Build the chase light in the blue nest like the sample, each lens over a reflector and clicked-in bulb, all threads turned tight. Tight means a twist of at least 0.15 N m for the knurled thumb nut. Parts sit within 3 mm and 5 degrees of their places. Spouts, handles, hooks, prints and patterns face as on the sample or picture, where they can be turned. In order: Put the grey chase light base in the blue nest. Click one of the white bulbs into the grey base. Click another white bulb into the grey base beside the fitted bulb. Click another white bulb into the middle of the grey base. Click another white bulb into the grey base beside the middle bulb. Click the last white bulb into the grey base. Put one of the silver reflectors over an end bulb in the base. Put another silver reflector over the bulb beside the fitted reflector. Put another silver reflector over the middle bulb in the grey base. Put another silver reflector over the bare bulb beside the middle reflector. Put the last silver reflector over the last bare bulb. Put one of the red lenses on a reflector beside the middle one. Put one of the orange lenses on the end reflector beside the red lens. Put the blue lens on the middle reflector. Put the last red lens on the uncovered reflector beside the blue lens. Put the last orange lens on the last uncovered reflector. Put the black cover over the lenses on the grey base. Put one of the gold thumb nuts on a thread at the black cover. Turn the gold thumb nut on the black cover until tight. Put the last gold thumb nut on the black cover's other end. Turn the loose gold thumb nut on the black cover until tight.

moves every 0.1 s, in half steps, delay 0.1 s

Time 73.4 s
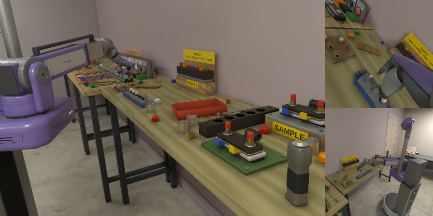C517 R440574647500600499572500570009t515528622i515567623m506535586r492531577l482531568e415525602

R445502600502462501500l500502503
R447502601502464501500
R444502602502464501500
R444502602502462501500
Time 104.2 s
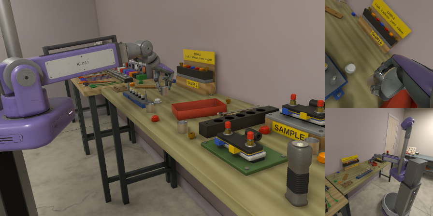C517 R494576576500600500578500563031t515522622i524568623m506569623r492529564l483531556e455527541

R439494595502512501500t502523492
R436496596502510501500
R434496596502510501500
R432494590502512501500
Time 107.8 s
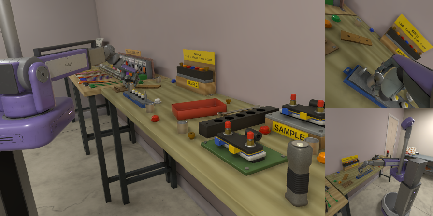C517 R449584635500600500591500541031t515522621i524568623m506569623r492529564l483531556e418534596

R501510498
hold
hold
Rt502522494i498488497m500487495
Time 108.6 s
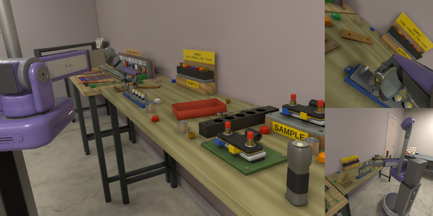C517 R449586635500600500591500541032t515521622i524567623m506568622r492529564l483531556e418535596

Rt500500499r499500500
Ri500501500m500501500r500500499
R501498498t500500499i500501500m500501500r500500499
Rt500499500i500501500m500501500
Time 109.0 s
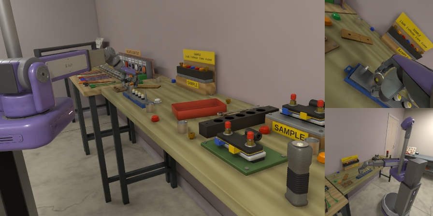C517 R449586635500600500591500541036t515519621i524569623m506571623r492529565l483531557e418535596

Rt500496500i500505500m500505500r500500501
Rt500497501i500507500m500505500r500500503l499501504
Rt500499501i500506500r499502509l500500505
R501494498t500499500i500505500m500504500l500500510
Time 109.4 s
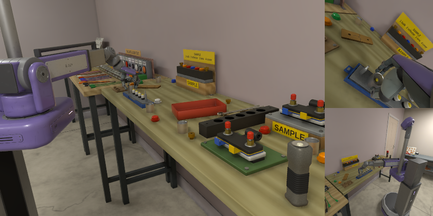C517 R449586635500600500591500541044t515516622i524575623m506576623r492529568l482532559e418535596

R501474498t500497500i500506500m500506500r499502508l500501507
R507456490m500505500r500501505l500501508
R525452463t500498500i500503500r500501503
R546458435500502500500r500501502l500500504
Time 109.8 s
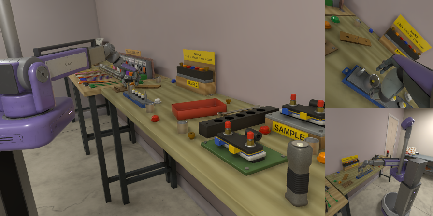C517 R453578630500600500591500541052t514514622i524581623m506581623r491531577l482532569e420529593

R560476417500508500500
R566490409500514500500
R566498409500514500500
R567500407500514500500
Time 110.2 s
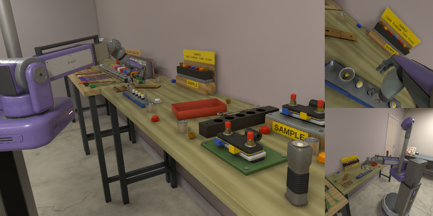C517 R464575614500600501594500534052t514514622i524581623m506581623r491532578l482532570e429527578

R566500409500514500500
R564500408498514499500
R566498409498514499500
R566498409498516499500
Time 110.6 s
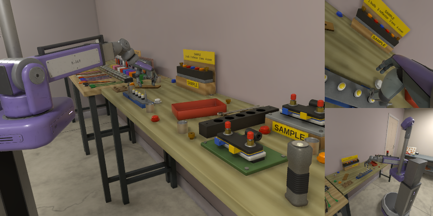C517 R478576596499600501597500525052t514514622i524581623m506581623r491532578l482532570e439527563

R567500407498516499500
R567500407498514499500
R566500409501514498500
R564498408501514498500
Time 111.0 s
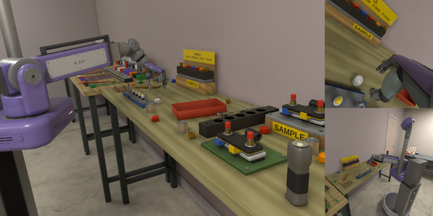C517 R492576577500600501599500514052t514514622i524581623m506581623r491532578l482532570e449527550

R565498406498514499500
R566498409498514499500
R565500411498516499500
R567500407498516499500
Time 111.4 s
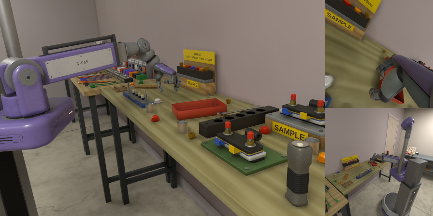C517 R506576557499600500600501504052t514514622i524581623m506581623r491532578l482532570e459527536

R566500409498514499500
R567498407501514498500
R564498408501514498500
R564498408498514499500
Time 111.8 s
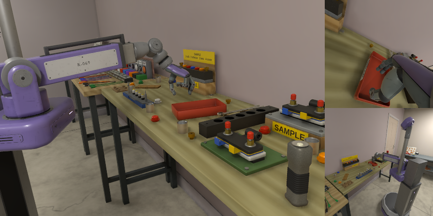C517 R520576538500600501600501494052t514514622i524581623m506581623r491532578l482532570e471527523

R563500410498514499500
R566500409498516499500
R566498409498516499500
R566498409498514499500
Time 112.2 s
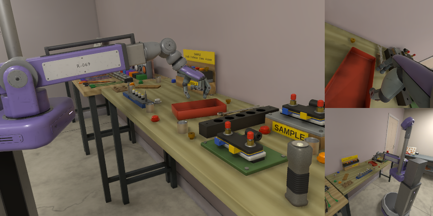C517 R534576520499600500599501483052t514514622i524581623m506581623r491532578l482532570e483527511

R565498406499514497500
R564500408501514498500
R564498408500514500500
R566498409498514499500
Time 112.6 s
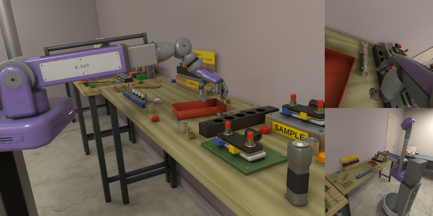C517 R548576501499600501596501473052t514514622i524581623m506581623r491532578l482532570e496527498

R564498408499514497500
R565498406499516497500
R564498408498516499500
R566498409498514499500
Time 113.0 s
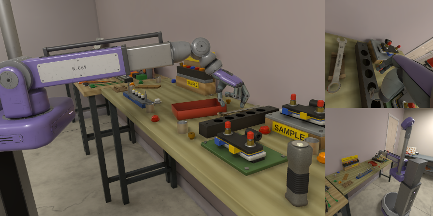C517 R562576482500600500593501463052t514514622i524581623m506581623r491532578l482532570e510527485

R564498408500514500500
R563498410500514500500
R563498410499514497500
R563498410499514497500
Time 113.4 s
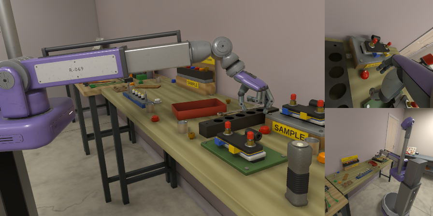C517 R576577463499600501589501454052t514514622i524581623m506581623r491532578l482532570e525527472

R564498408498514499500
R564498408498514499500
R564498408499516497500
R563500410501514498500
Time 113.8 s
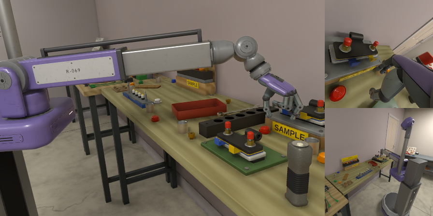C517 R590577444500600500584501445052t514514622i524581623m506581623r491532578l482532570e540527458

R559510415500510500500
R551520428
R532526453
R515526476
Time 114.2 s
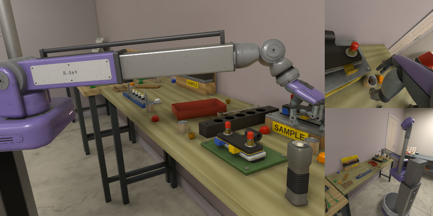C517 R601581429499600501581501442052t514514622i524581623m506581623r491532578l482532570e551530446

R502516490
R499504497
hold
hold
hold
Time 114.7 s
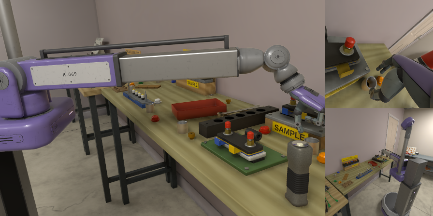C517 R601583428500600500581501441052t514514622i524581623m506581623r491532578l482532570e552532445

hold
R497498501
hold
R496496500
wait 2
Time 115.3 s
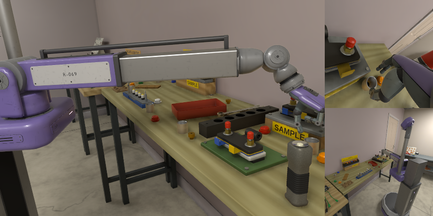C517 R601583428500600500581501441052t514514622i524581623m506581623r491532578l482532570e551532445

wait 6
R497508501
R497518501
R497526501
R498528499
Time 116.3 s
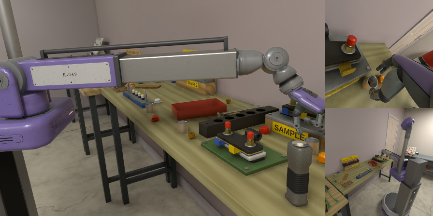C517 R601586428500600500581501441052t514514622i524581623m506581623r491532578l482532570e551535445

R498524499
R498518499t501501500i500499500m500498500
R498514499t501504500i500495500m500495500
R498512499t500508500i500492500m500491500
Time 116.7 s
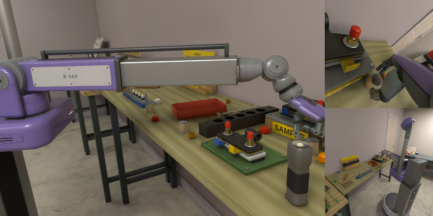C517 R601591428500600500581501441051t515514622i524581623m506580623r491532578l482532570e551540445

Rt500510500i500489500m500489500
Rt500508500i500495500m500495500
Rt500506500i500495500m500495500
Rt500499499m500498499
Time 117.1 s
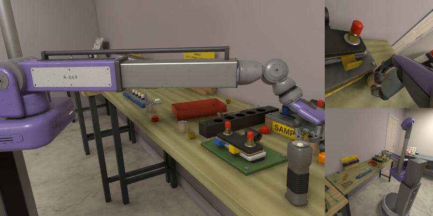C517 R601592428500600500581501441035t515522622i524572623m506572623r491532578l482532570e551540445

Rt501508497i499492498m500492497r500499496l501500498
Rt502518494i498489498m500489496l501499496
R498494499t502521494r500499496l502499496
R498476499t502523493i499487498m499488497r500499496l502499496
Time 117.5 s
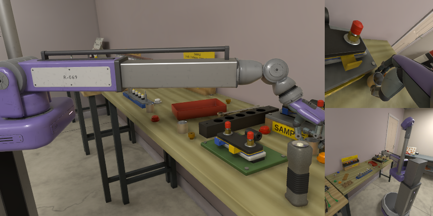C517 R601592428500600500581501441033t515522621i523569623m506569622r491531576l483531567e551540445

R497452503t502523493r500499496l501500496
R488428512i499486497r500499496l501499496
R477416527m500488496r500499496l501499496
R457436553500496500500i498487497r500499496l501500496
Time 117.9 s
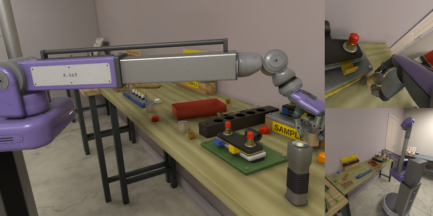C517 R600581430500600500581500442032t515522621i524568623m506568623r492530572l484530562e549529448

R440464576500492500500
R430484590500488500500m500489496r500499496
R431494588500486500500r500499496l500501499
R429498591500486500500
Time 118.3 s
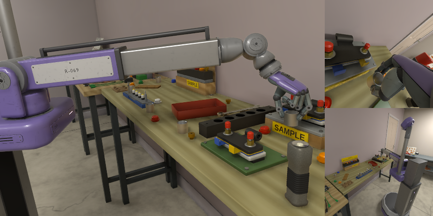C517 R588574446500600500585500447032t515522622i524568623m506568623r492529568l484530558e535525461

R429498591500486500500r500500496l500500499
R429498591502484501500
R430498590502484501500
R430498590502484501500
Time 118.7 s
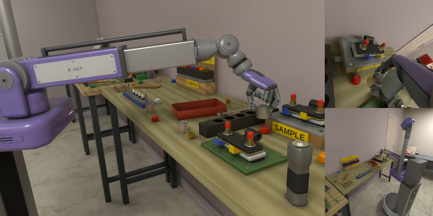C517 R573574465500600500590500456032t515522622i524568623m506568623r492528566l484531557e519526475

R430498590502484501500
R430498590502484501500
R430498590500486500500
R428498589500486500500
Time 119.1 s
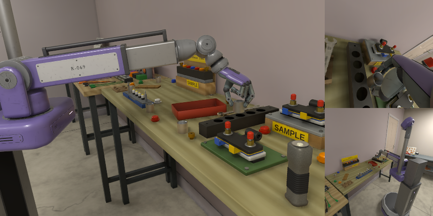C517 R559574484501600500594499467032t515522622i524568623m506568623r492528565l484531556e504526489

R430498590501484503500
R430498590501484503500
R431498588502484501500
R431498588502484501500
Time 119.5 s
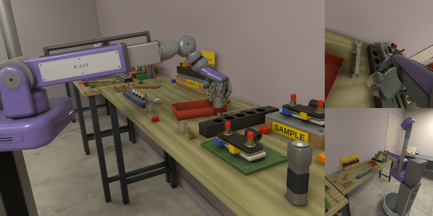C517 R545574503500600499597500477032t515522622i524568623m506568623r492528565l484531556e490526502

R431498588502484501500
R431498588502486501500
R430498590502486501500
R433498589502484501500
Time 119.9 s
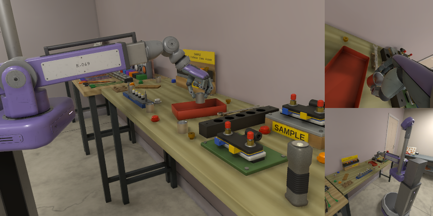C517 R530574522500600500599499487032t515522622i524568623m506568623r492528565l484531556e477526514

R433498589502484501500
R430498590502484501500
R430496590500484500500
R430496590500484500500
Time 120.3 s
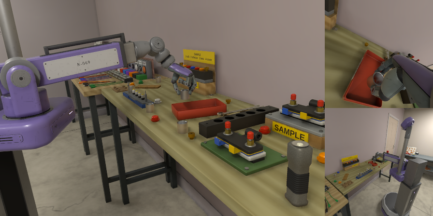C517 R516574541501600500600499499032t515522622i524568623m506568623r492528565l484531556e465526526

R430498590501484503500
R431498588501486503500
R433498589502486501500
R432498590502484501500
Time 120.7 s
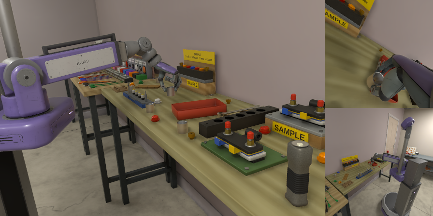C517 R501574560500600499600500509032t515522622i524568623m506568623r492528565l484531556e454526539

R432498590502484501500
R433498589502484501500
R433498589502484501500
R430498590502484501500
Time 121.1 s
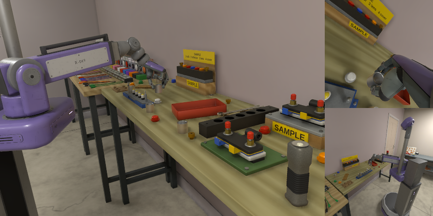C517 R487574579501600499598499521032t515522622i524568623m506568623r492528565l484531556e443526552

R431498588502486501500
R433498589501486503500
R433498589501484503500
R432496590502484501500
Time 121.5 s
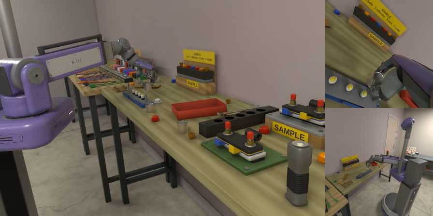C517 R471574601500600499595500532032t515522622i524568623m506568623r492528565l484531556e433525566

R433498589502484501500
R434500585502488501500
R440502578502492501500
R455506557
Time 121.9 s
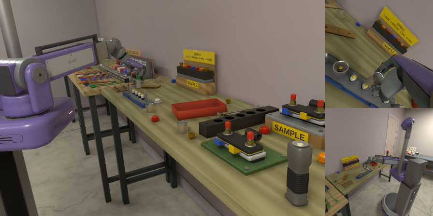C517 R459574617501600500592500540032t515522622i524568623m506568623r492528565l484531556e424526581

R473510536
R489508515
R497502503
hold
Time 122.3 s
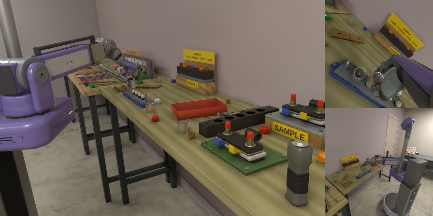C517 R454576624500600500591500541032t515522622i524568623m506568623r492528565l484531556e421527585

hold
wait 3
R502498496
hold
hold
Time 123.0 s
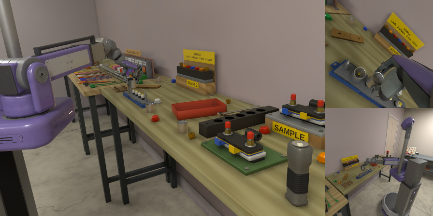C517 R454576624500600500591500541032t515522622i524568623m506568623r492528565l484531556e421527585

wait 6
R503504499
R503510499
R503516499
R501522498
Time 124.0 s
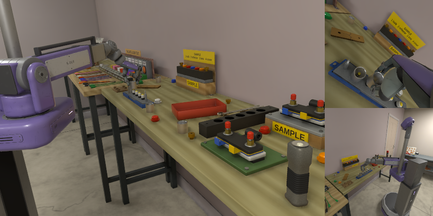C517 R454578624500600500591500541032t515522622i524568623m506568623r492528565l484531556e422529585

R501524498
R499526497
R499522497
R500518500
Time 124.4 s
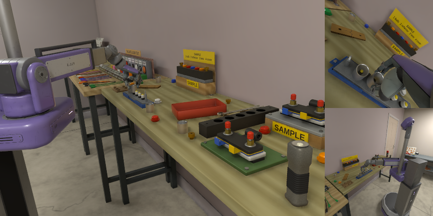C517 R454584624500600500591500541032t515522622i524568623m506568623r492528565l484531556e422533585

R500514500
R501508498
R499502497
hold
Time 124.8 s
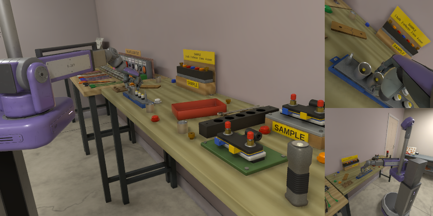C517 R454586624500600500591500541032t515522622i524568623m506568623r492528565l484531556e422535585

hold
R501498498
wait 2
Rt501512497i499494499m500494498
R501496498t501500500i501500500m500499500r500500499
Rt500499500i500501500m500501500r500500499
Ri500501500m500501500r499500500
Rt499500500i499501500m500501500r499500500
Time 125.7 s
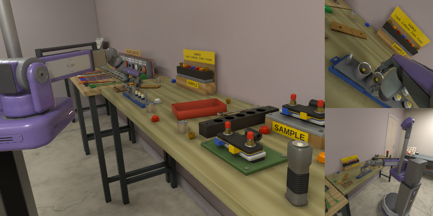C517 R454586624500600500591500541035t515519622i524570623m506569623r492528565l484531556e422535585

Ri500501500m500501500r500500499
Rt500496500i500505500m500505500r501500500l500500501
Ri500506500m500507500r500501505l499500505
Rt500498500m500505500r500501506l500499507
